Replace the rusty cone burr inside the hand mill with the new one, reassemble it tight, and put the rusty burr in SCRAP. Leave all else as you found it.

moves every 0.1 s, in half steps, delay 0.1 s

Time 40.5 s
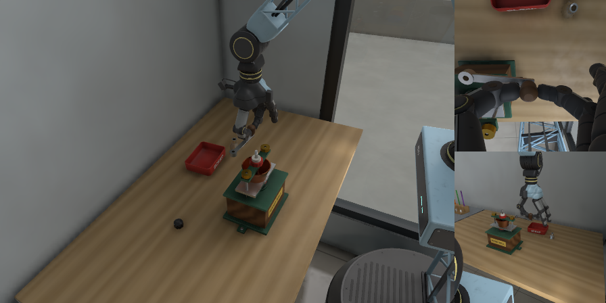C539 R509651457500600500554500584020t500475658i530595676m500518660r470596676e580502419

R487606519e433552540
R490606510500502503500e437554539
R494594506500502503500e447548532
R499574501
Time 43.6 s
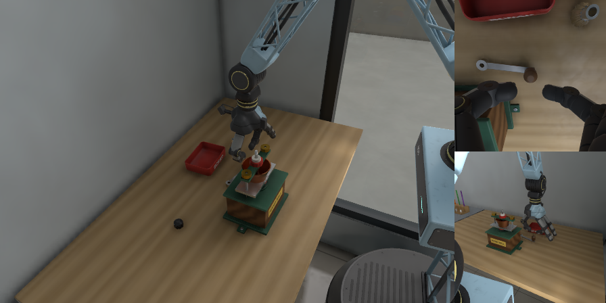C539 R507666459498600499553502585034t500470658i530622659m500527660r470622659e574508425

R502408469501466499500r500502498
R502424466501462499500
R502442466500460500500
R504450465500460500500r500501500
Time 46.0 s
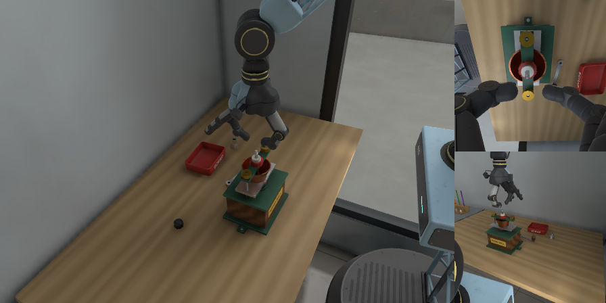C539 R512631418500600500413500550033t500471658i530624657m500527660r470625657e602491411

R501560496e466514517
R501544499
R500520500
R500508500
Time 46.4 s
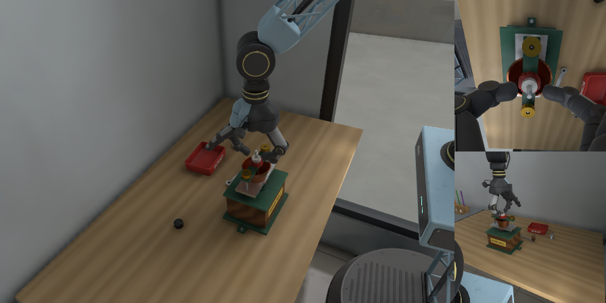C539 R512641417500600500412500548033t500471658i530624657m500527660r470625657e597494414

hold
hold
Rt500503500m500497500
Rt500505500m500495500
hold
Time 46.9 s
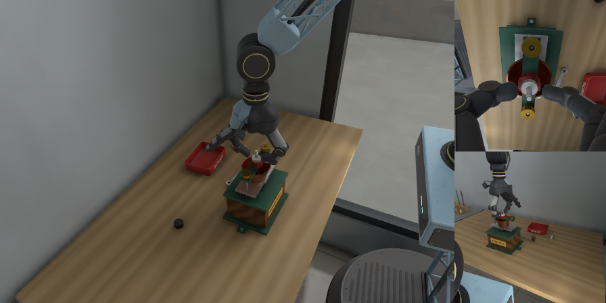C539 R512641417500600500412500548027t500473658i530624657m500524660r470625657e597493414

Rt500504500m500495500
Rt500503500m500495500
Rt500503500m500495500
Rt500503500m500495500
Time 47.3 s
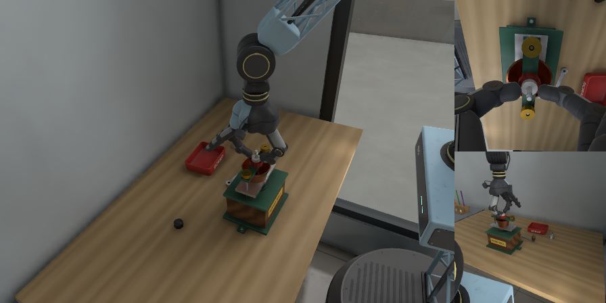C539 R512641417500600500412500548018t500477658i530624657m500518660r470625657e597493414

Rt500504500m500495500
Rt500504500m500495500
Rt500500499m500498499
Rt500502498i500496503m500495497r500497502
Ri500493506r500495505
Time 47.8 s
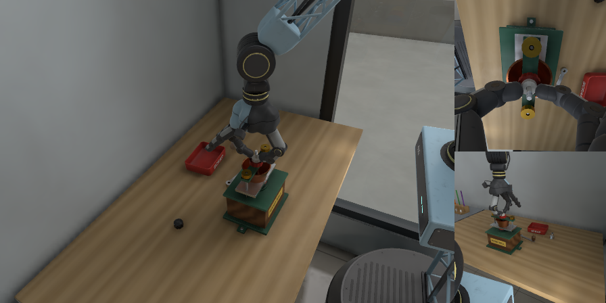C539 R512640417500600500412500548016t500478659i530624657m500517661r470625657e597493414

R500490500t500504498i500492506m500493497r500493506
R501468499t500505498i500492506r500492506
R501448499i500492506m500492496r500492506
R501436499t500506497i500492505m500491496r500492506
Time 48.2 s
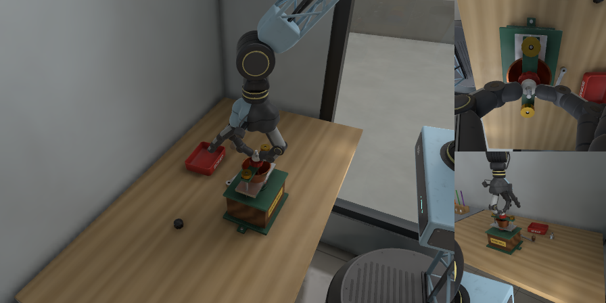C539 R512637417500600500412500548016t500478658i530615665m500517661r470616664e601492412

R497450480i500492505r500492505
R494476449501500504500i500492505r500492505
R489514420503500506500i500492505r500492505
R488542407504500507500i500492505r500492505
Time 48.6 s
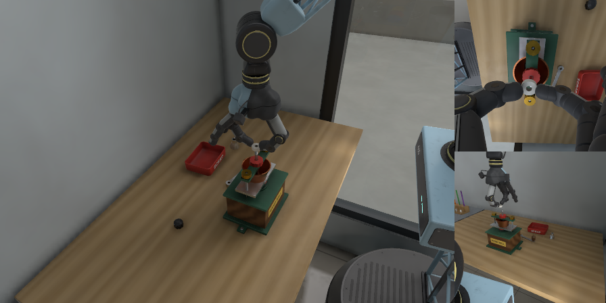C539 R510630409497600501412497548016t500478658i530604672m500517661r470606671e604490409

R486564408503500506500i500492504r500493504
R488576412503500506500
R492584419503500506500
R492590428501500507500i500497501r500498500
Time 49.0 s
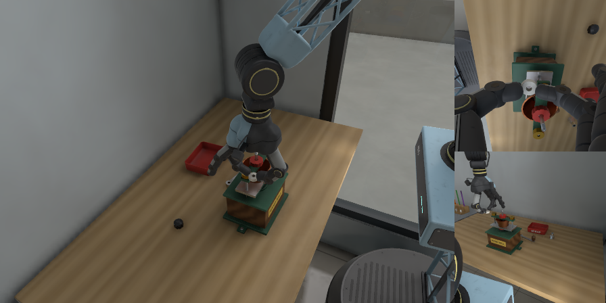C539 R508642393495600504413494548016t500478658i530597675m500517661r470599675e593494404

R492596439501500507500
R494604452r500498501
R495610462501498504500r500497501
R497612472
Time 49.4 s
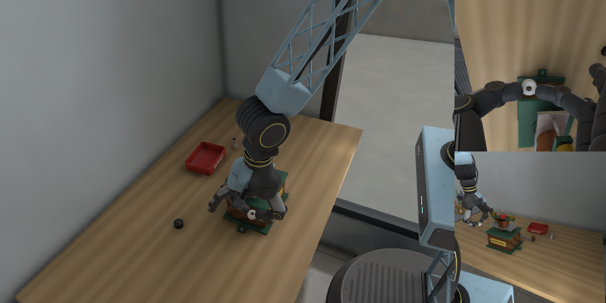C539 R506662381492600505413490548016t500478658i530594676m500517661r470597675e577502397

R498606482
R500596492500500503500
R500574497
R500548500
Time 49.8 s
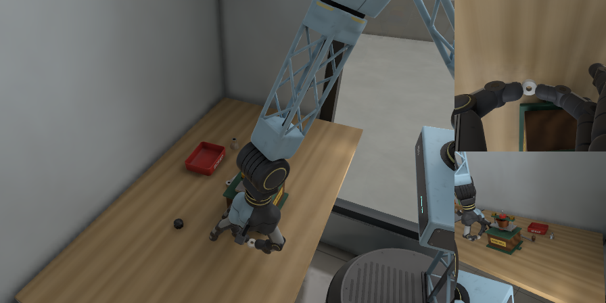C539 R506683378491599505413489547016t500478658i530594676m500517661r470594676e564513389

R499522501
R501508501
hold
hold
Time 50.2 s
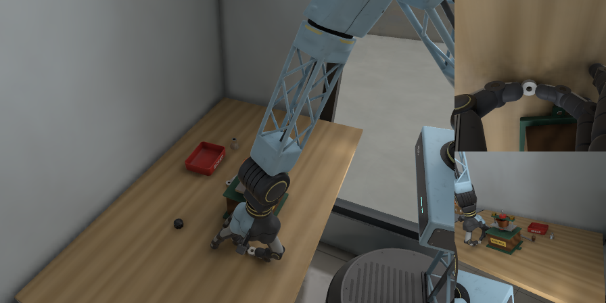C539 R506687378490599505413489547016t500478658i530594676m500517661r470594676e562514388

hold
Rt500502499m500495498
Rt500501500m500499500
Rt500499500m500501500
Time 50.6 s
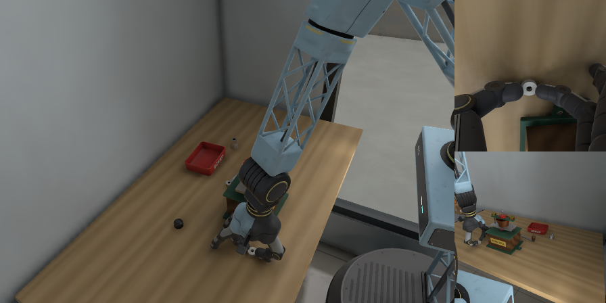C539 R506687378490599505413489547016t500478658i530594676m500517661r470594676e562514388

hold
Rt500498500m500502500
Rt500496500i500513494m500505500r500513494
Rt500493500i500517491m500508499r500520489
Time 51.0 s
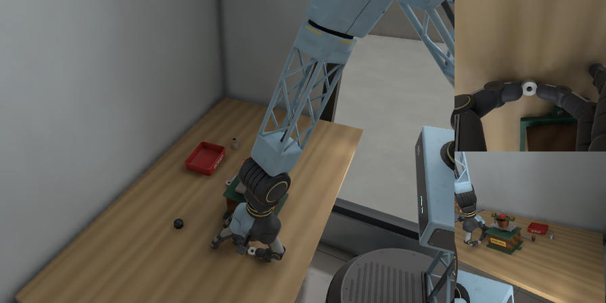C539 R506687378490599505413488547020t500476658i530597675m500519661r470597675e562514388

R499496501t500491500i500517490m500509499r500520489
R499474501t500494499i500516489r500516489
R499446501500502500500t500497500i500514489r500511491e536468526
R501414504500504500500i500511492r500505495
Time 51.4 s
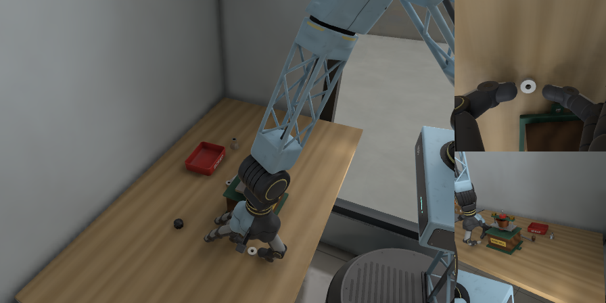C539 R506682378490599506413488548035t500469658i530618662m500528660r470618663e565511390

R503396511499508499500r500506494
R503388517499512499500
R503388525496518499500i500501499r500507494
R505392535496524499500
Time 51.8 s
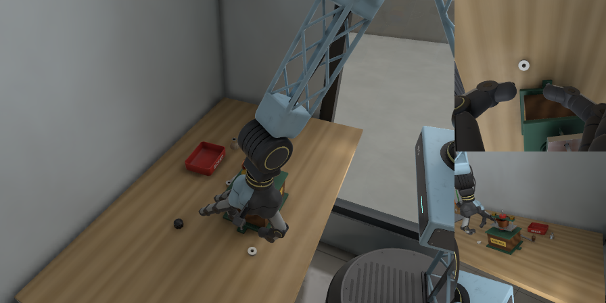C539 R507661381490599505417489555036t500469658i530624657m500528660r470619662e581500397

R506396545494532497500r500503497
R508408549496536496500r500504496
R506422551496538496500r500504496
R506438554496538496500r500503497
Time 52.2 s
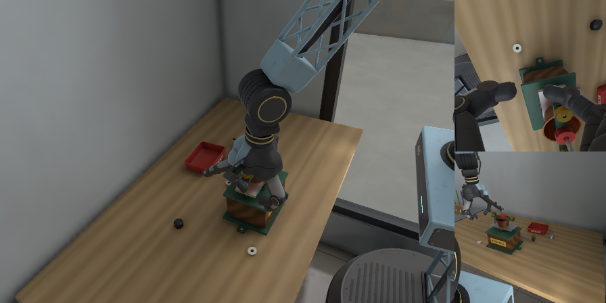C539 R508642390493600504432492573036t500469658i530625657m500528660r470620661e596493401

R506448554496540496500r500503497
R506456557496540496500
R506464554496540496500r500503497
R508470555497538497500r500503497
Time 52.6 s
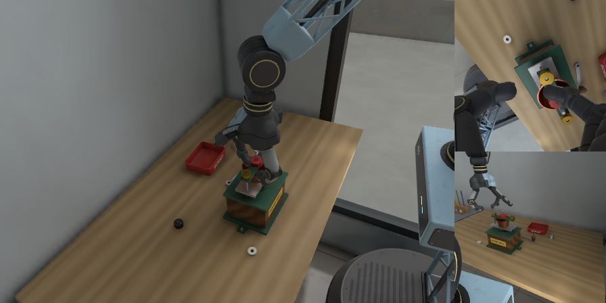C539 R509633401496600502455496589036t500469658i530625657m500528660r470618662e602491403

R509474554497538497500r500506494
R508476552499538496500
R506482554497540494500
R505504549499536496500
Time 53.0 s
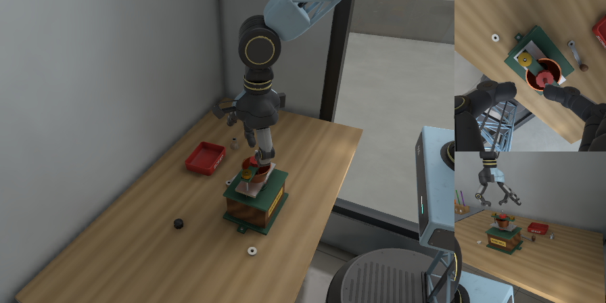C539 R511628412498600501481499598036t500469658i530625657m500528660r470619662e605490405

R506530545499532496500
R505554527500520497500
R502568513
R500560500
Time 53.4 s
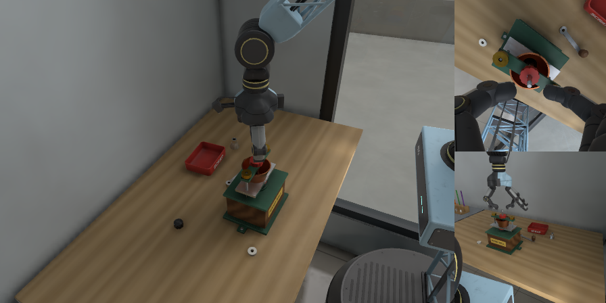C539 R512637418501600500496500600036t500469658i530625657m500528660r470619662e599492407

R501542499
R501520499
hold
hold
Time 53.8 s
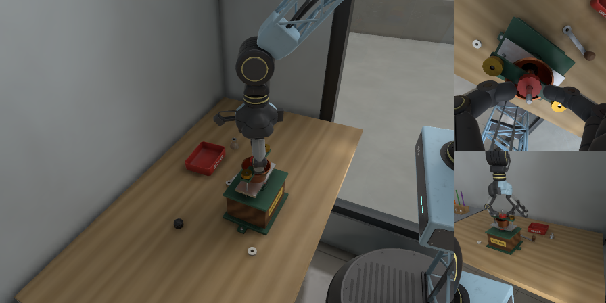C539 R512643418500600500496500600036t500469658i530625657m500528660r470619662e595494407

hold
R500500500t500504500m500496500
R500500500500498500500t500506500m500495500
Rm500495500
R500500500500498500500m500495500
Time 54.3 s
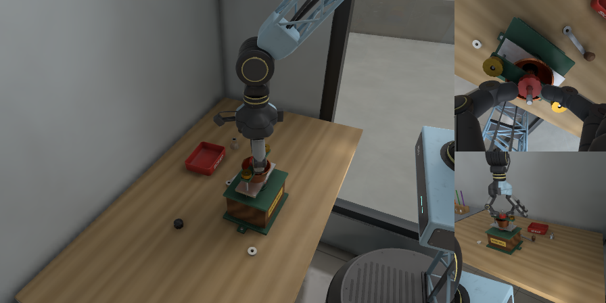C539 R512643418500600500495500600029t500472658i530625657m500525660r470619662e595494407

R499500501500498500500t500500499m500497499
Rt500501498i500496504m500495497r500503497
R500502500500498500500i500493506r500502498
R500500500499492501500t500504498m500495498r500501499
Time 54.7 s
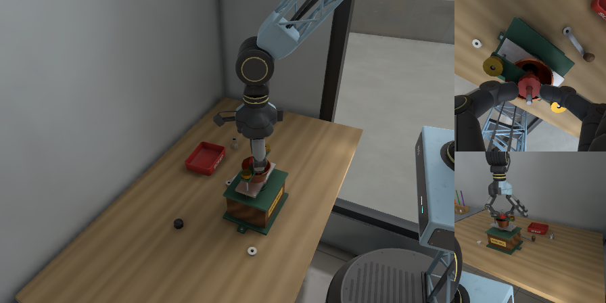C539 R512643418500600500493500600028t500472658i530620661m500523659r470617664e595494407

R500500500500462500500m500494498r500501499
R500500500500428500500i500495503r500501499
R500500500500408500500t500505498i500494504m500493498r500501499
R500500500500402500500i500493505m500492497r500501499
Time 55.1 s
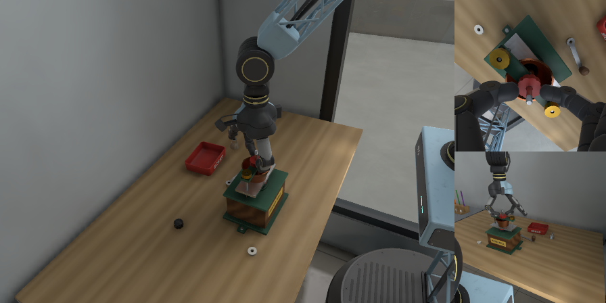C539 R512642418500600500447500585028t500472658i530614665m500523660r470614666e595494410

R499500499500402500500t500506498i500494504m500491497r500501499
R499500499500402500500t500507497i500494504m500490496
R499500499500402500500i500495503m500489496r500502499e503502531
R500502497500402500500t500508496i500495503m500488495r500502499
